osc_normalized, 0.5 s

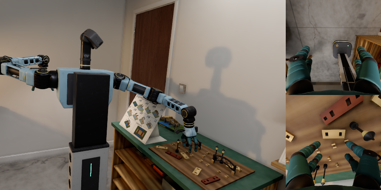R -399 -528 72, -5 -16 -99, 96 -29 0, 62, tips 19 -39 131, 19 39 131, -19 39 131, -19 -39 131. L 448 209 280, 0 0 -100, 0 -100 0, 112, tips 19 66 131, 19 -66 131, -19 -66 131, -19 66 131. Base. Camera -1185 312 567, 84 -51 -18, -50 -86 9

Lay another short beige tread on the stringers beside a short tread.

[-0.004, 0.003, -0.163, 0.000, 0.000, 0.000, -0.13, 0.000, 0.000, 0.000, 0.000, 0.000, 0.000, 0.000, 0.000, 0.000, 0.000, 0.000, 0.000, 0.000, 0.000, 0.000, 0.000, 0.000, 0.000, -1.00, 0.000, 0.000, 0.000, 0.000, 0.000, 0.000, 0.000, 0.000, 0.000, 0.000, 0.000, 0.000, 0.000, 0.000, 0.000]
